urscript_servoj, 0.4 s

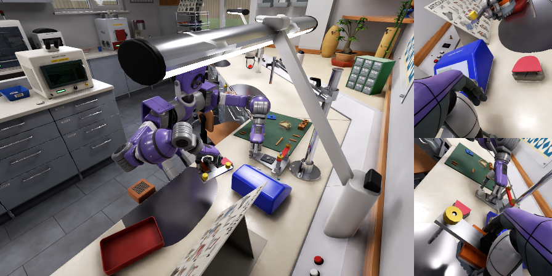R joints 110 67 -47 99 110 -90 -37, 485 -276 133, 5 -3 -100, 32 95 -1, 59, tips 15 10 124, 24 83 125, 6 86 125, -10 43 56. L joints 117 35 -68 100 86 -72 1, 540 18 69, 0 0 -100, -47 88 0, 60, tips 15 -9 124, 24 -84 126, 6 -85 125, -10 -40 66. Torso joints 308. Base. Camera 889 -763 690, -54 64 -54, 78 63 -2
servoj([1.9248, 1.1757, -0.8263, 1.7331, 1.9278, -1.5700, -0.6406]) # right
rq_move(97) # right
set_thumb([0.015, 0.010, 0.124]) # right
set_index([0.024, 0.083, 0.125]) # right
set_middle([0.006, 0.086, 0.125]) # right
set_ring([-0.010, 0.043, 0.056]) # right
servoj([2.0364, 0.6073, -1.1881, 1.7457, 1.5025, -1.2498, 0.0262]) # left
rq_move(95) # left
set_thumb([0.015, -0.009, 0.124]) # left
set_index([0.024, -0.084, 0.126]) # left
set_middle([0.006, -0.085, 0.125]) # left
set_ring([-0.010, -0.040, 0.066]) # left
set_torso([0.308])
set_base([0.000, 0.000, 0.0000])

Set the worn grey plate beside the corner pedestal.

servoj([1.9290, 1.1737, -0.8259, 1.7317, 1.9286, -1.5749, -0.6374]) # right
rq_move(137) # right
set_thumb([0.019, 0.048, 0.115]) # right
set_index([0.021, 0.062, 0.122]) # right
set_middle([0.007, 0.067, 0.122]) # right
servoj([2.0277, 0.4889, -1.1163, 1.2079, 1.7855, -1.4439, -0.8110]) # left
set_middle([0.006, -0.084, 0.125]) # left
